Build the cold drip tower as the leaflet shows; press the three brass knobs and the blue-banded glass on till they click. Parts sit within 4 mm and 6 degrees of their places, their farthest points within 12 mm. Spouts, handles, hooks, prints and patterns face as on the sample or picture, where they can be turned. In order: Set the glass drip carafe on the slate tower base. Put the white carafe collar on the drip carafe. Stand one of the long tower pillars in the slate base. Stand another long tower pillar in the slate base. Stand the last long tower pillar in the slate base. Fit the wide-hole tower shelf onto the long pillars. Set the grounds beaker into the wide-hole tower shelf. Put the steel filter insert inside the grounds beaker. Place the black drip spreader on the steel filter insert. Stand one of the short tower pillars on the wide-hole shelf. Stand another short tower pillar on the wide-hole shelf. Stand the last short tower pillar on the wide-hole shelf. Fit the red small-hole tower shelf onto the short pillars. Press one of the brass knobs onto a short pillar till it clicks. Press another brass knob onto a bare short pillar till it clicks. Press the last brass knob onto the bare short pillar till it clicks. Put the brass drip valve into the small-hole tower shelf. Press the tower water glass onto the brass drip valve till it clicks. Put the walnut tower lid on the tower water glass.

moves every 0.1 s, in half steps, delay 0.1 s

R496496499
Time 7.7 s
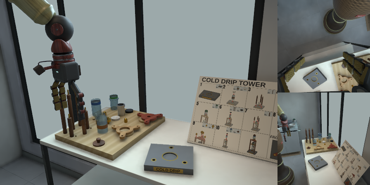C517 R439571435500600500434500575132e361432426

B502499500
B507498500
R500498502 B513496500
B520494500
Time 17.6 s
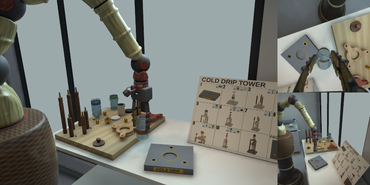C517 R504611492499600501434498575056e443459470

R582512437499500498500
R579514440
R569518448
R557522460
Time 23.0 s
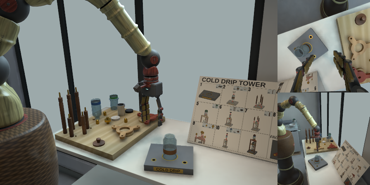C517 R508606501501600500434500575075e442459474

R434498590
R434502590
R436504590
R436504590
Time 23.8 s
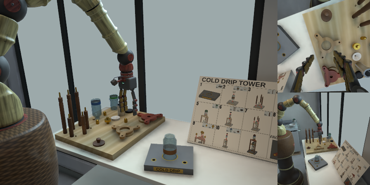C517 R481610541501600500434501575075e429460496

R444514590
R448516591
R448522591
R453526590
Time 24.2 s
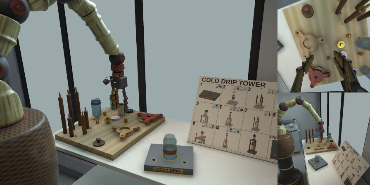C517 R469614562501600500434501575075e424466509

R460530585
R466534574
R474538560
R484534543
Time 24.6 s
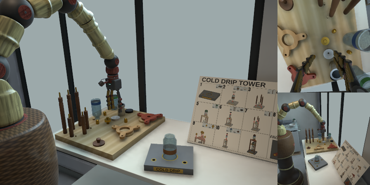C517 R461622579501600500434501575075e421475520

R492528525
R498518510502500500500
R500510500
R500502498
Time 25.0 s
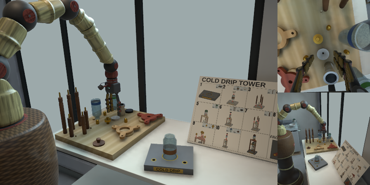C517 R460628583500600500434500575075e421480523

hold
hold
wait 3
R503496495
hold
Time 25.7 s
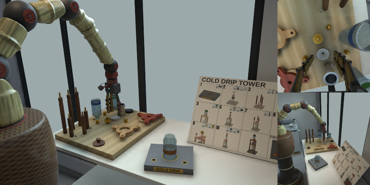C517 R461628583500600500434500575075e421480523

hold
hold
R501504496
R501512494
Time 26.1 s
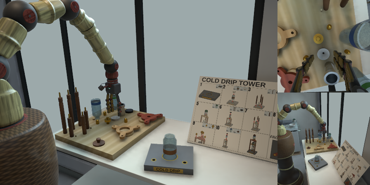C517 R461628583500600500434500575075e422481523

R501524494500500502500
R503530497500500502470
R501526496
R499516496
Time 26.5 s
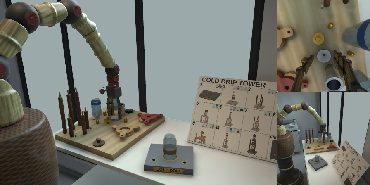C517 R461635583499600500434500575075e423486525

R499504498
hold
R500496498
R500496498500500500477
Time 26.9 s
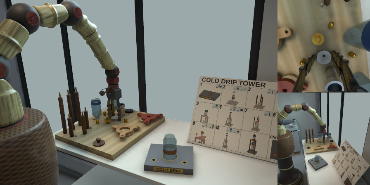C517 R461636583499600500434500575056e423486525

hold
hold
hold
hold
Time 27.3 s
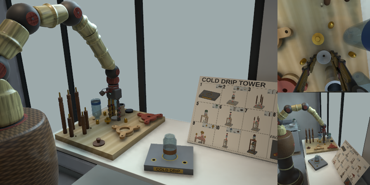C517 R461636583499600500434500575052e423486525

hold
R501494496
R501490496
R500478498
R499464496
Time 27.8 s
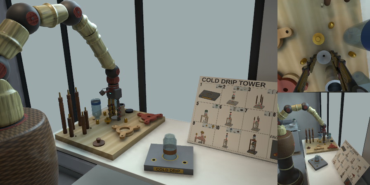C517 R461634583499600500434500575052e423485525

R500450492
R502440484
R511436472
R516440457
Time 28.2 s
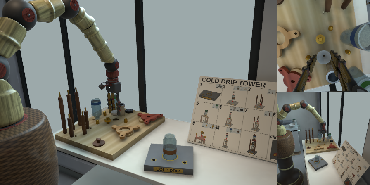C517 R463621578500600500434500575052e422476520

R524450440500500500500
R532458425
R538468414
R545472410
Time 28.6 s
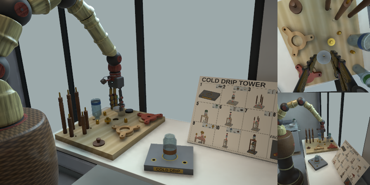C517 R469614564500600501434499575052e424466509

R548476408
R550478409
R552482407
R554484410
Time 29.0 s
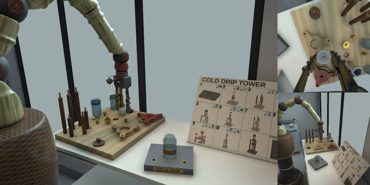C517 R480609544499600501434499575052e429461497

R554484410
R556484410
R556486410
R558486411
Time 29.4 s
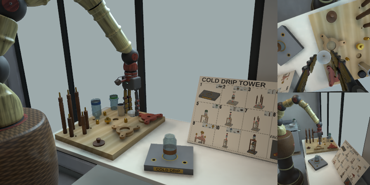C517 R492607525499600501434499575052e434458486

R557486413
R557486413
R557488413
R559488415
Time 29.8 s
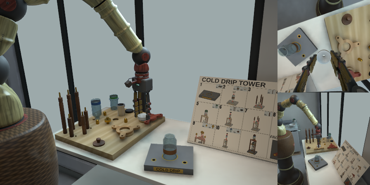C517 R505605506499600501434499575052e440458476

R561488415
R561488415
R558490419
R555494422
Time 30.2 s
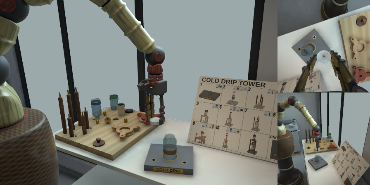C517 R518603487499600501434499575052e446460466

R548500435
R537504447
R525504465
R513506478
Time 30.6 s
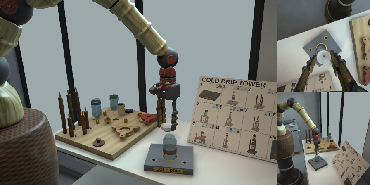C517 R527604475499600501434499575052e451463460

R504504491
R499502498
R498498500
hold
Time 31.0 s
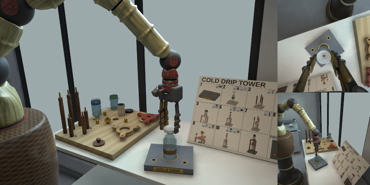C517 R528605474500600500434500575052e452464460

hold
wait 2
R493496503
hold
hold
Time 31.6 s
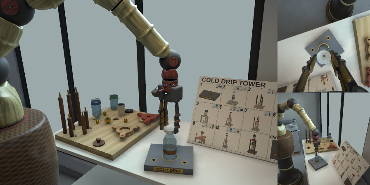C517 R528605474500600500434500575052e452464460

hold
R496502501
R496508501
R496512501
R496512499
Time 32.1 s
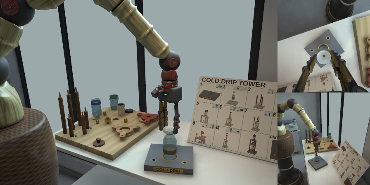C517 R528607474499600500434499575052e453465460

R496510499
R498508500
R498508500
R496508499
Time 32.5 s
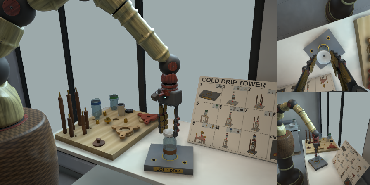C517 R527610474499600500434499575052e454467460

hold
R498498501
hold
hold
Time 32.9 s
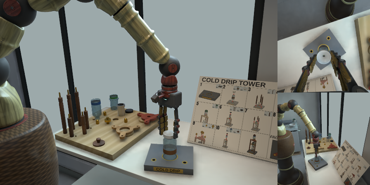C517 R527611474500600500434500575052e454468460

R496498499500500500516
hold
hold
hold
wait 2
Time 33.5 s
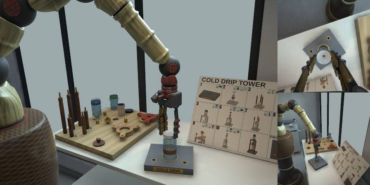C517 R527612474499600500434500575062e454468460

hold
hold
hold
R498492500
R498490501
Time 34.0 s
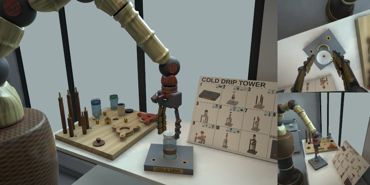C517 R527611474499600500434500575068e454467460

R493482503
R488476507500500500474
R478468515
R463464526
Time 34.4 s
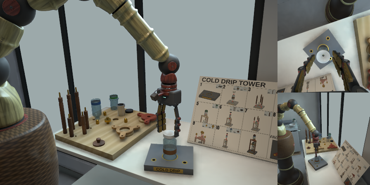C517 R526608475499600500434500575068e451464461

R448464539
R435466549
R425470557
R420472562
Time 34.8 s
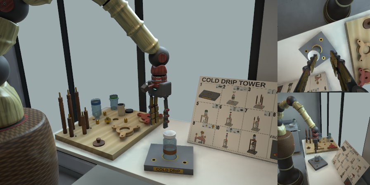C517 R514601484500600500434500575042e441456466

R418472563
R416472563
R416472563
R418472563
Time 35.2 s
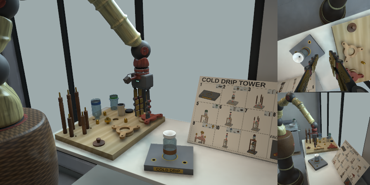C517 R497596498500600500434500575042e429448471

R418474563
R416474563
R416474563
R418472563
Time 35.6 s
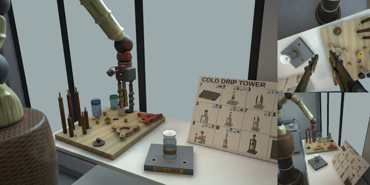C517 R479590512500600500434501575042e417443475

R418474563
R418474561
R418474561
R418472561
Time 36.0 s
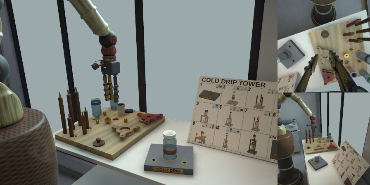C517 R461585527500600499434501575042e406439479

R420472564
R420472562
R418472561
R418472561
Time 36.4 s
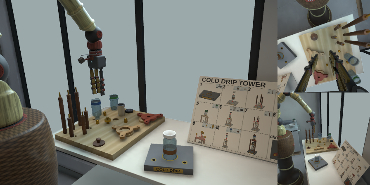C517 R443580541501600499434501575042e397436481

R418474561
R420476562
R421476560
R425478557
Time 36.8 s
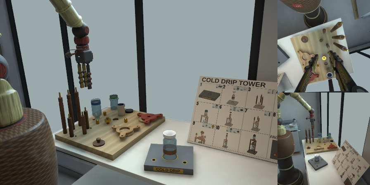C517 R425575555501600499434501575042e389435485

R435486549
R448494539
R465500527
R478502513502500500500
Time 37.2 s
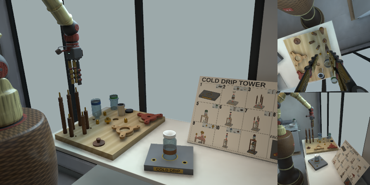C517 R412573565500600500434501575042e386436489

R491502504
R496502499
hold
hold
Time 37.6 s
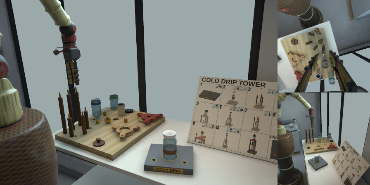C517 R410574566500600500434500575042e385437490

hold
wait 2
R503496495
hold
hold
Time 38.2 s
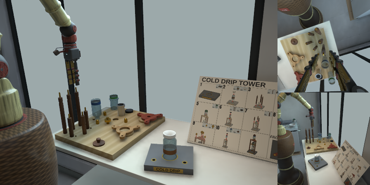C517 R411574566500600500434500575042e385437490

hold
R501504496
R501512496
R501524496
R501536496
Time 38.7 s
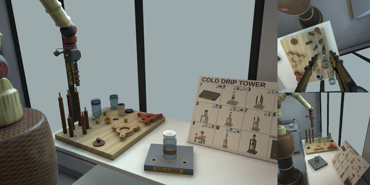C517 R411576566500600500434500575042e386438492

R501548496
R501556496
R501560496
R501556496502500500500
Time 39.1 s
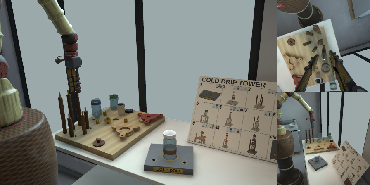C517 R411588566500600500434500575042e389443499

R499546496
R499536496502500500471
R499522496
R499512496
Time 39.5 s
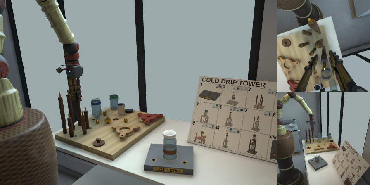C517 R411598566500600500434499575042e390447503

R499504496
Re507500522
R500498498
R500498498500500500489
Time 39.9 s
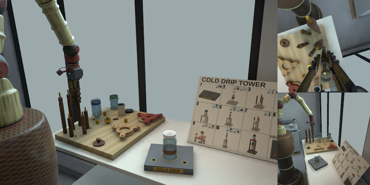C517 R411600566500600501434499575021e391447504

hold
hold
hold
hold
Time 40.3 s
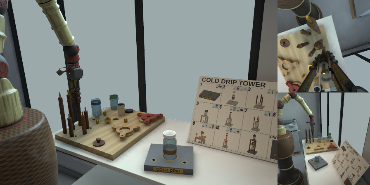C517 R411600566500600501434499575020e391447504

hold
R500494498
R500490498
R500478498
R499464496
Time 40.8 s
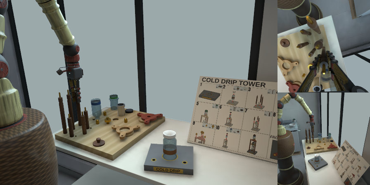C517 R411598566500600501434499575020e390447503

R499444496
R501426496
R503410495
R506402491
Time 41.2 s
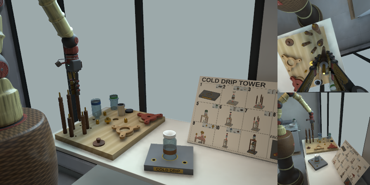C517 R411584566500600501434499575020e388439495

R516398483
R526402475
R538412461
R551424450
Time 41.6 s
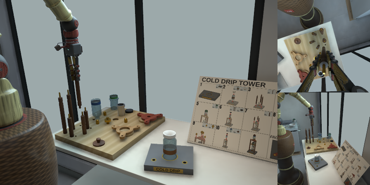C517 R417563561500600501434499575020e385431481

R563438443
R570450436
R575464431
R580472430
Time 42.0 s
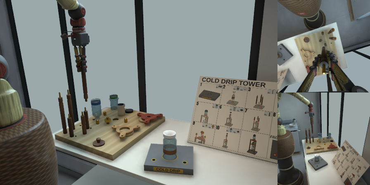C517 R431552547499600501434498575020e386428470

R582478431
R582482429
R584486429
R585490427
